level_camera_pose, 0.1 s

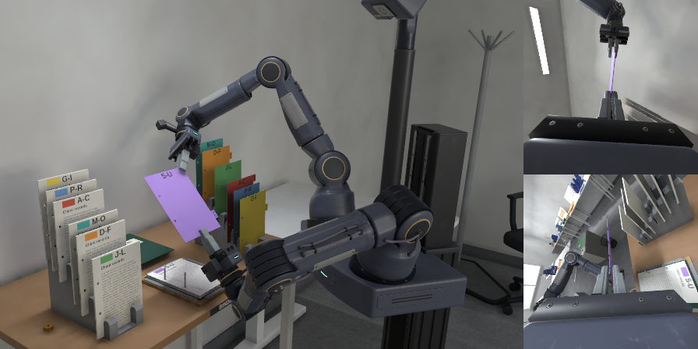R -218 395 1443, 1 50 -87, -58 71 40, 8. L -139 536 1305, -58 -71 40, -58 71 40, 0. Base. Camera 746, 1 27 96, 100 -4 0
R445599611501550413442571540008 L465634576442429540442571540000 B500500500

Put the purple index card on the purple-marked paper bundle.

R445599611501550413442571540014
